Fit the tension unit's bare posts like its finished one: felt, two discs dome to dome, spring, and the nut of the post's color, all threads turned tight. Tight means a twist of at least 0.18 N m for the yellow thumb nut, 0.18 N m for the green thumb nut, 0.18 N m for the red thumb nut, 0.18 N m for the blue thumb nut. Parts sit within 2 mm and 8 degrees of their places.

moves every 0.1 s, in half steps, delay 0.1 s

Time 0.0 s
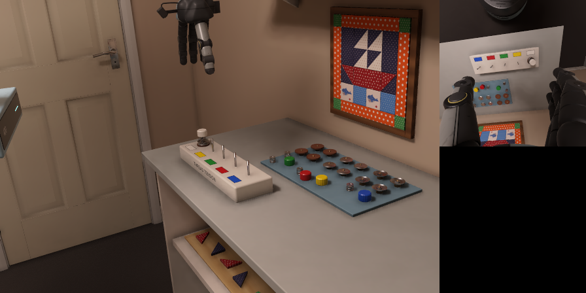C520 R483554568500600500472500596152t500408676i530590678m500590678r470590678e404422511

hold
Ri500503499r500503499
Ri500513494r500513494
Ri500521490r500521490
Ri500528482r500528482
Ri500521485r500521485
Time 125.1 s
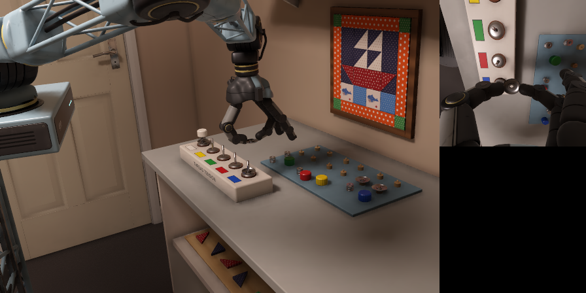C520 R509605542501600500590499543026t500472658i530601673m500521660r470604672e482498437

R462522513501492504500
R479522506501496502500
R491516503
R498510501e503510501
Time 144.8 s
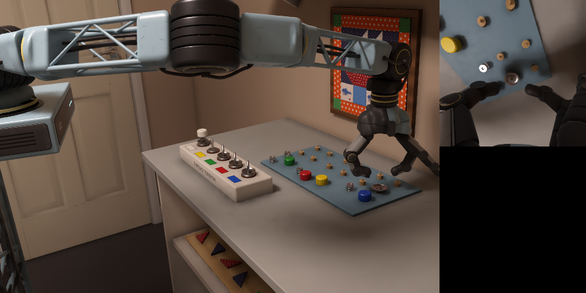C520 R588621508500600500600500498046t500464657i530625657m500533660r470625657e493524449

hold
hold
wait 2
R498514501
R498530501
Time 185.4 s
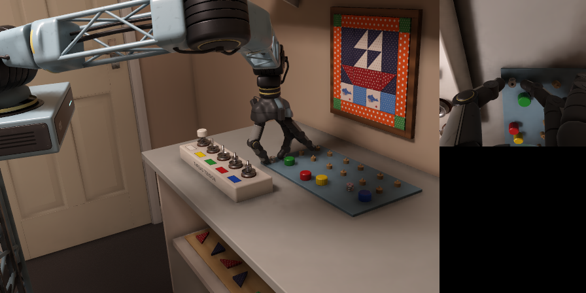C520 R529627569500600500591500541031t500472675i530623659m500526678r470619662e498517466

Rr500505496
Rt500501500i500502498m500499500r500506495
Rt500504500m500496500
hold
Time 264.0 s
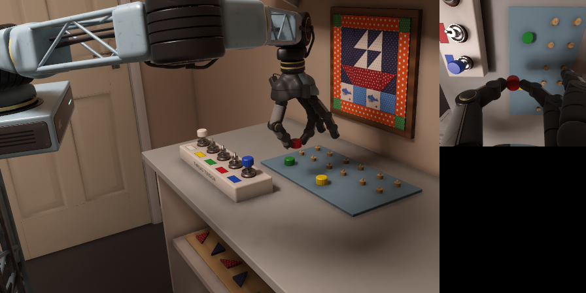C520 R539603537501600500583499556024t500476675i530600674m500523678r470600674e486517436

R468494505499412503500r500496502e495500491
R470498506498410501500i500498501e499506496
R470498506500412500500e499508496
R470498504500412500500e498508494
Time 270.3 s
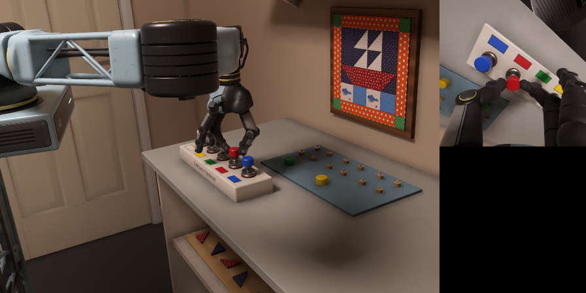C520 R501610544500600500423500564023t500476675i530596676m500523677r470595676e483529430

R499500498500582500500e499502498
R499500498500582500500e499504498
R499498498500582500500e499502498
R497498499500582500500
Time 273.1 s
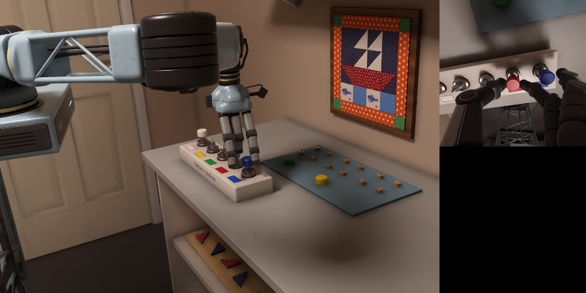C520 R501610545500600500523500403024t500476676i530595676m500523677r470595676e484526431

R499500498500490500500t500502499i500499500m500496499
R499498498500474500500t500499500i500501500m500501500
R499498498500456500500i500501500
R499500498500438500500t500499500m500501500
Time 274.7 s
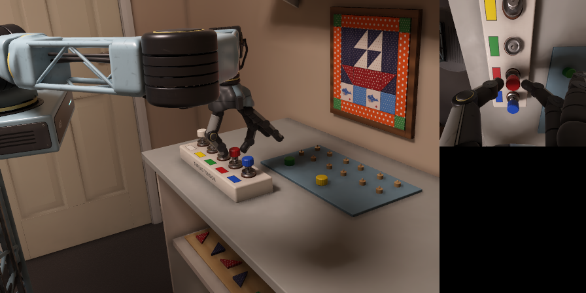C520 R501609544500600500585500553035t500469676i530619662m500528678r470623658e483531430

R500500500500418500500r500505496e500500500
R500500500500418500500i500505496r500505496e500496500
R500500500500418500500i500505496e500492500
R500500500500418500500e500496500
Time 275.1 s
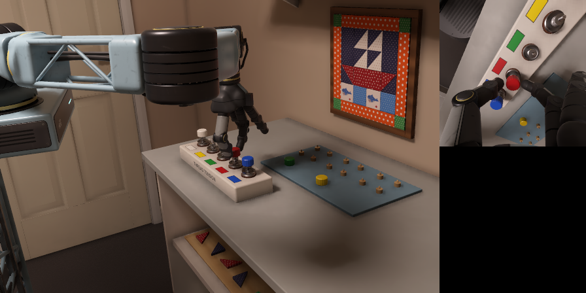C520 R501609544500600500540500592035t500469676i530620661m500528678r470625657e483530430

R500500500500418500500i500504496e501496502
R500500500500418500500i500502498e501496502
R500500500499418498500e500498500
R499498498499418498500e500498500
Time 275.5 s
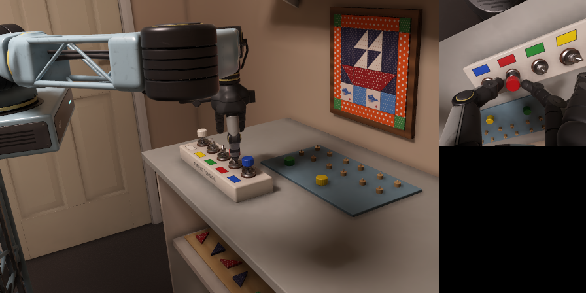C520 R501610544500600500480500598035t500469676i530624657m500528678r470623658e483530430

R499500498500418500500e499496503
R500500500500418500500e500494500
R500502500498418501500e501500502
R500496500499418498500
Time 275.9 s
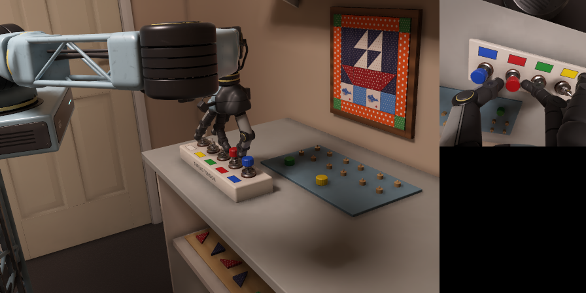C520 R501609544500600500428500569035t500469676i530625657m500528678r470623658e483529431

R500500500500418500500e501498502
R502498499500418500500e501498504
R500502500500418500500e501500504
R500502500500418500500e500498500
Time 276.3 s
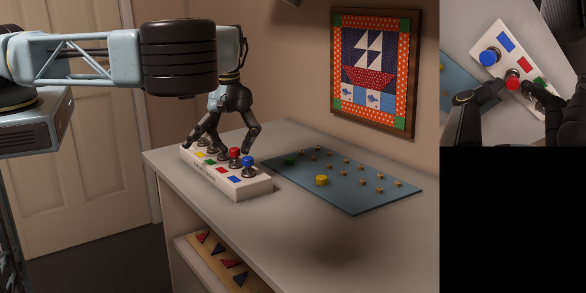C520 R501610544500600500401500515035t500469676i530625657m500528678r470623658e483528431

R500498500500418500500e500498500
R500500500500418500500
R500502500499418498500e500500500
R500498500499418498500
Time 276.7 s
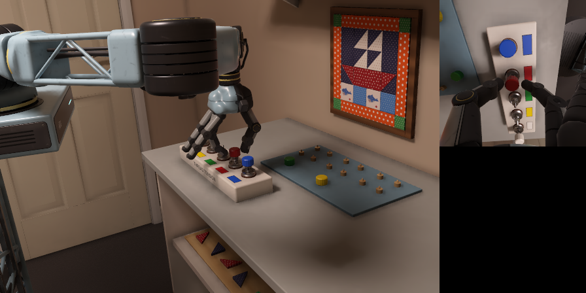C520 R501609544500600500410500456035t500469676i530625657m500528678r470623658e483527431

R500500500500418500500e500500500
R501500502500418500500e501500504
R501500502500424500500e501500502
R500500500500452500500
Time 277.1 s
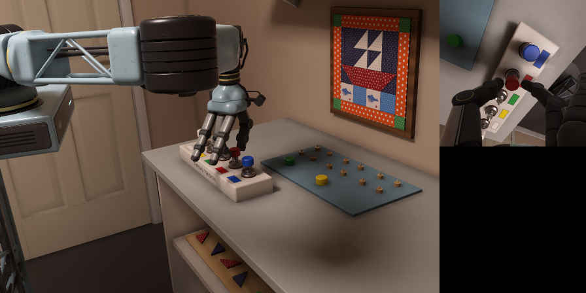C520 R501610544500600500451500413035t500469676i530625657m500528678r470623658e484527431

hold
hold
hold
R500500500500504500500t500504499m500497500
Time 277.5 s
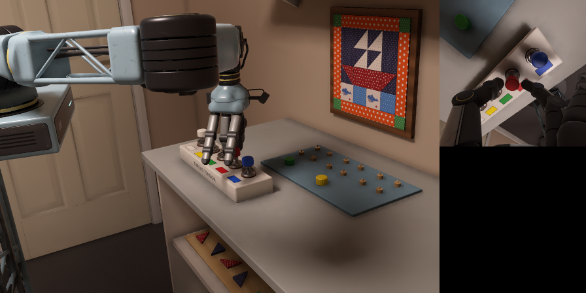C520 R501610544500600500463500407035t500469676i530625657m500528678r470623658e483527431

R500500500500506500500t500506499m500495500
R500500500500512500500t500506500
R498500501500520500500t500505500m500496500e501502502
R499498498500538500500t500499500m500495500e499506498
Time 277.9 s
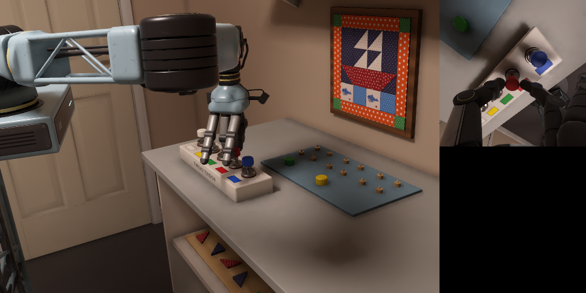C520 R501610544500600500457500410028t500473676i530625657m500524678r470623658e484526431

R499500498500556500500t500502499i500499501m500496499r500501499
R499500498500570500500t500506498i500495505m500491497r500498502e499504498
R498500501500578500500t500511496i500493506m500488495r500494505
R500500500500580500500i500493506r500491507e500506500
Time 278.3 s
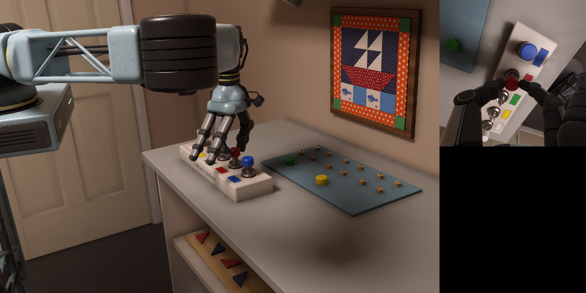C520 R501610544500600500423500436025t500473676i530623659m500522678r470622659e483527431

R500498500500580500500t500511497i500492506m500487496r500490508e501506502
R500498500500580500500i500492506r500493505e500504500
R500498500500580500500i500492506r500497502e501500502
R497498499500580500500i500492505r500498501e499502496
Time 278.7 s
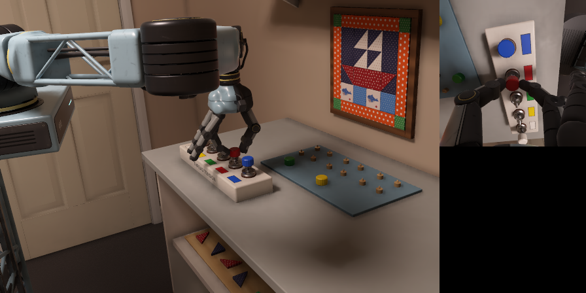C520 R501610544500600500401500489024t500475676i530613666m500522678r470610669e484528431

R499500498500580500500i500492505r500497502e499504498
R499500498500580500500r500496502
R499498498500582500500i500493504m500486495r500496503e499504498
R497498499500582500500
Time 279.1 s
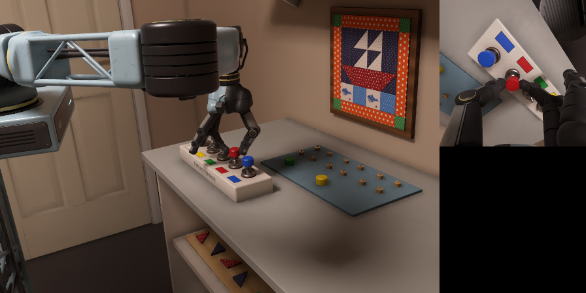C520 R501610544500600500411500547024t500475676i530605672m500522678r470606671e483528431

R497500499500580500500i500495503r500497502e499504498
R498500501500580500500i500496502r500502499e501504502
R499498498500580500500e499504496
R499498498500580500500e499502496
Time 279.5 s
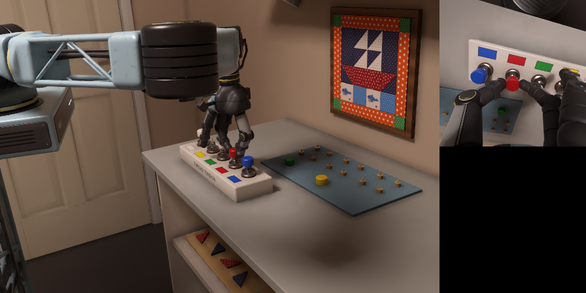C520 R501610544500600500453500588024t500475676i530599675m500522678r470603673e483529431

R499500498500580500500e499502498
R498498501500580500500i500499500e501506502
R498498501500580500500
R498498501500580500500e501504502
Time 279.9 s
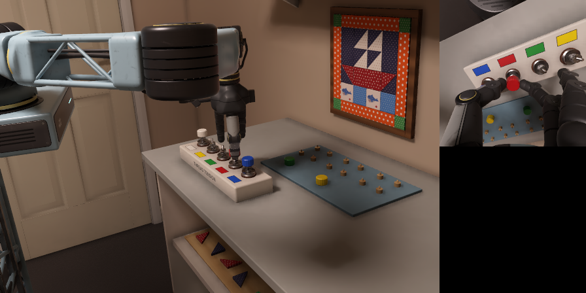C520 R501610544500600500510500600023t500476676i530597675m500523678r470606672e484530431

R500498500500580500500t500508497i500498501e501508497
R499498498500580500500
R499500498500582500500e499500498
R500500500500582500500e500508500
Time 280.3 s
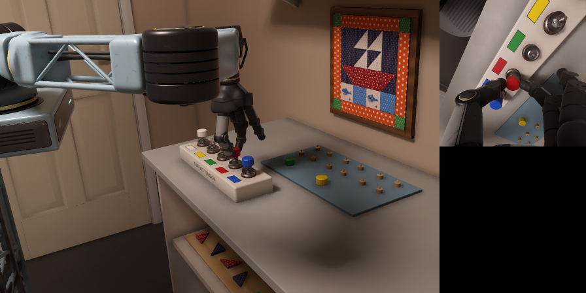C520 R501610544500600500564500577024t500476675i530595676m500523678r470606672e484531431

R500498500500580500500
R500498500500580500500e501504497
R499498498500580500500
R499498498501580502500e499506496
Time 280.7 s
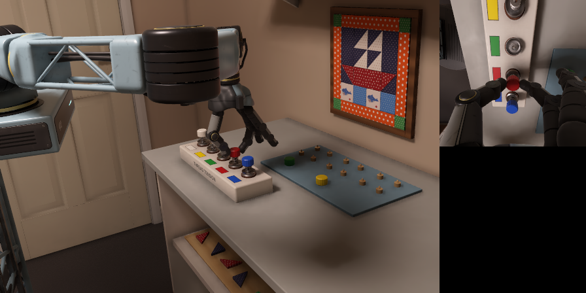C520 R501610545500600500596500528024t500476675i530595676m500523678r470606672e484532431

R499498498500580500500e501506497
R499498498500580500500e499506496
R499498498500580500500e499504496
R499498498500580500500e499504496
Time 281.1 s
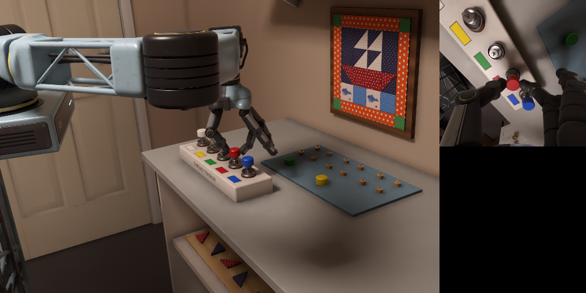C520 R501610545500600500595500470024t500476675i530595676m500523678r470606672e483533431

R499498498500582500500
R499498498500582500500
R499498498500580500500
R499498498500580500500
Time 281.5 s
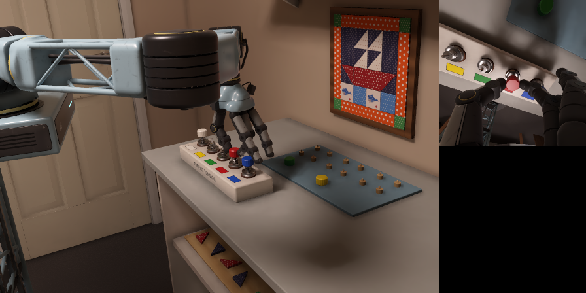C520 R501610545500600500562500421024t500475676i530595676m500522678r470606672e484531431

R497498499500574500500
R497498499500548500500
hold
hold
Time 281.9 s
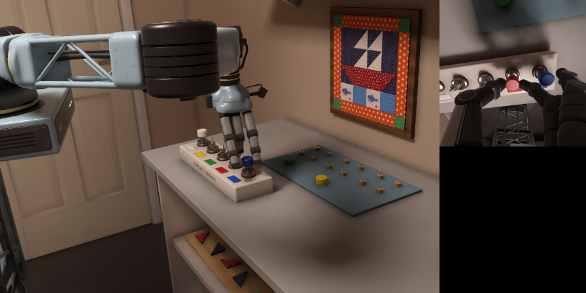C520 R501610544500600500523500403024t500475676i530595676m500522678r470606672e484528431

hold
R500500500500500500500
hold
hold
hold
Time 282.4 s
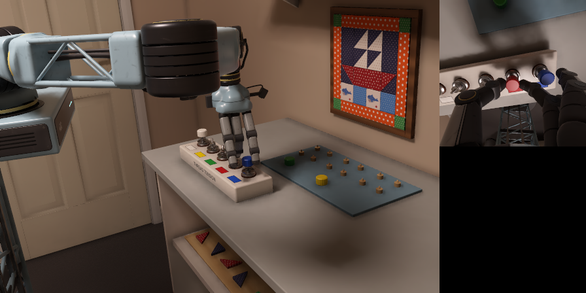C520 R501610544500600500523500403024t500475676i530595676m500522678r470606672e484528431

R498498501500494500500t500506498m500491497r500501499
R498498501500488500500t500501500m500498500r500501500
R498498501501474502500t500499500m500501500e499502498
R500498500501458502500r500501499
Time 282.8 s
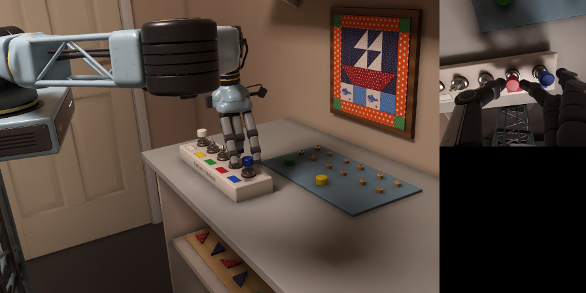C520 R501609545500600500532500405026t500474676i530595676m500524678r470605672e484528431

R500500500500440500500t500499500e500502500
R500500500499426498500t500499500m500500499
R500500500500418500500t500496500m500503500e499500498
R500498500500418500500e499502498
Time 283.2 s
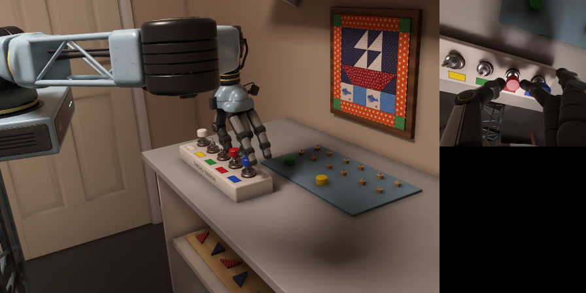C520 R501609545500600500574500433029t500473676i530595676m500525678r470606672e484528431

R500500500500418500500t500497500e499504498
R498500501500418500500t500499500i500512493r500508495
R498502501500418500500i500517491m500501500r500513491e499500498
R500500500500418500500i500523485r500512491e499504498
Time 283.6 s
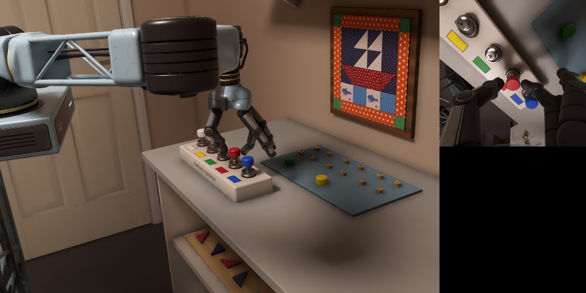C520 R501610545500600500599500487034t500470676i530604672m500527678r470612668e484527431

R500500500500418500500i500518488r500508494
R500500500500418500500i500513490r500505496e500498500
R498500501500418500500i500508494e499502498
R499500498500418500500r500505496e499502498
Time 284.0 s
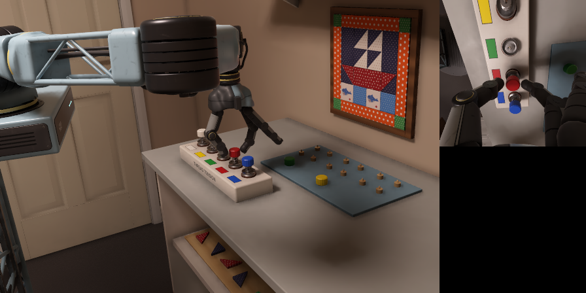C520 R501610545500600500589500546034t500470676i530623659m500528678r470619662e484528431

R500500500500418500500i500502498r500505495e500496500
R500500500500418500500e500500500
R500500500500418500500r500504496e500502500
R500498500499418498500e500498500
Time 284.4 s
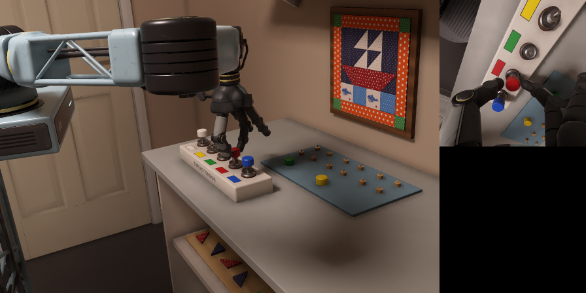C520 R501610545500600500547500588034t500470676i530625657m500528678r470620661e483528431

R499500498499418498500e499496504
R500500500498418501500e503498501
R500498500498418501500
R500500500500418500500r500505496e501494502
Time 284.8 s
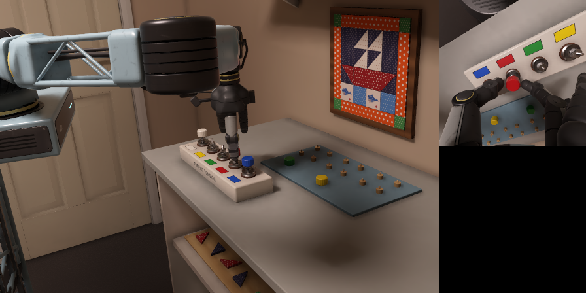C520 R501609544500600500488500599034t500470676i530625657m500528678r470621660e484526431

R499504498500418500500e498506494
R499500498500418500500e497504499
R500498500500418500500r500501499e499498498
R499502503500418500500e501500502
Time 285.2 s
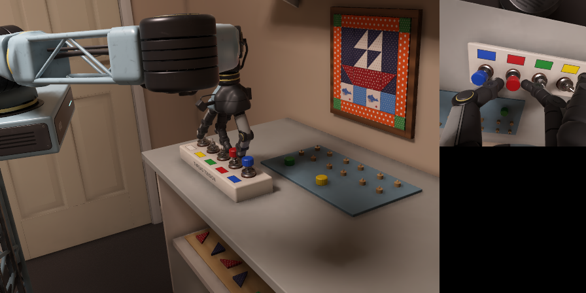C520 R500610544500600500433500575034t500470676i530625657m500528678r470625657e483527431

R502498499500418500500e500496500
R499502498500418500500e499502498
R500500500500418500500e500500500
R500500500499418498500e501498502
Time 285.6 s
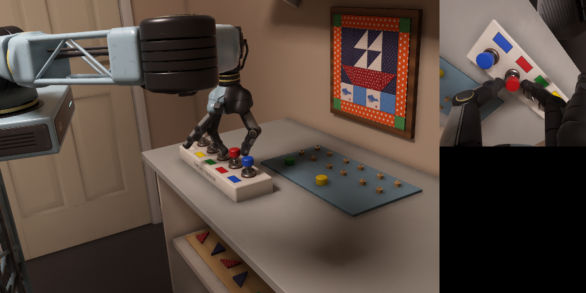C520 R501610544500600500403500523034t500470676i530625657m500528678r470625657e483527431

R500500500499418498500e500498500
R500498500500418500500e500500500
R500500500500418500500
R501502502500418500500e501498502
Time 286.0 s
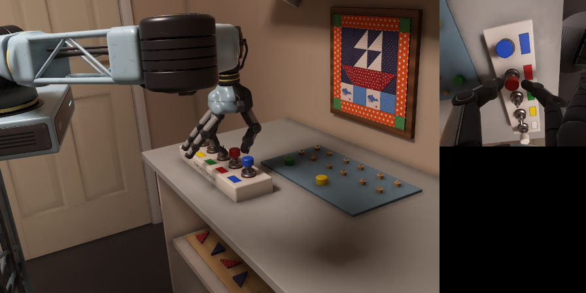C520 R501610544500600500407500464034t500470676i530625657m500528678r470625657e483526431

R501500502500418500500e501502504
R502498499500418500500e500504500
R502498499500418500500e500498500
R500500500500424500500e500500500
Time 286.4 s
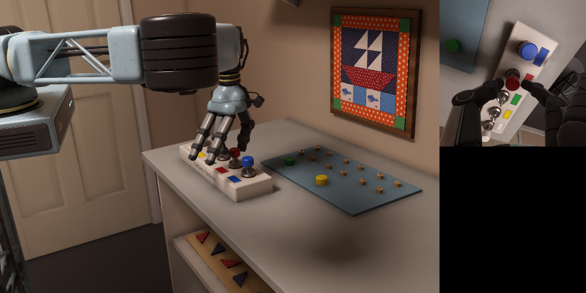C520 R501610544500600500444500417034t500470676i530625657m500528678r470625657e483526431

R498500501499452498500
R500500500499482498500
R500500500
hold
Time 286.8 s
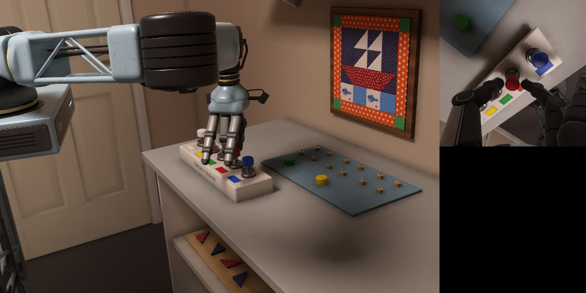C520 R501610544500600500464500407034t500470676i530625657m500528678r470625657e484526431

Rt500502500m500498500
R500500500500504500500t500505500m500495500
R500500500500506500500
R499500498500512500500t500505500m500495500
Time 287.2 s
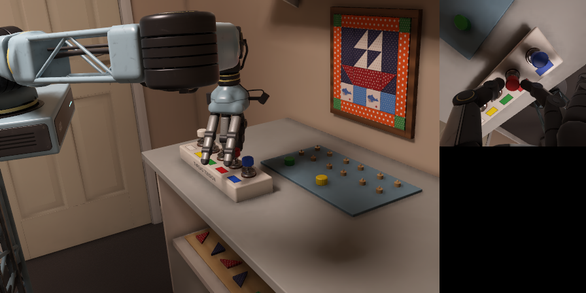C520 R501610544500600500462500408028t500473676i530625657m500524678r470625657e484526431

R499500498500520500500t500501500m500499500e499504498
R500500500500538500500t500504499i500498501m500494498r500498501
R500500500500556500500t500508497i500494505m500489496r500495505e501502502
R500500500500570500500t500511496i500493506m500485494r500493506e500502500
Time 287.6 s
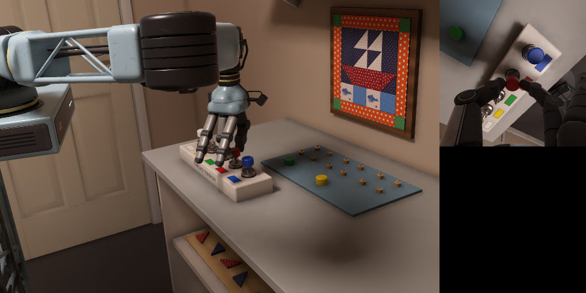C520 R501610544500600500439500421026t500474676i530622658m500523678r470623658e484526431

R500498500501578502500i500492506r500492506e499504498
R499498498500580500500i500492506m500485495r500492506e499502498
R499498498500580500500i500492506r500492506
R500498500500580500500i500492505r500492505e500498500
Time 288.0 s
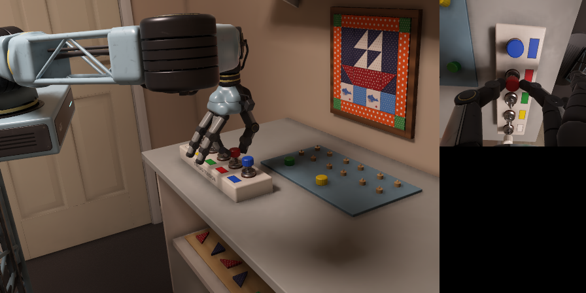C520 R501610544500600500405500467024t500474676i530613666m500522678r470614666e483526431

R500498500500582500500i500492505r500492505e500502500
R500498500500582500500i500492505r500492505e500502500
R500498500500580500500i500492505r500492505e500500500
R500498500500580500500i500492505r500492505e500500500
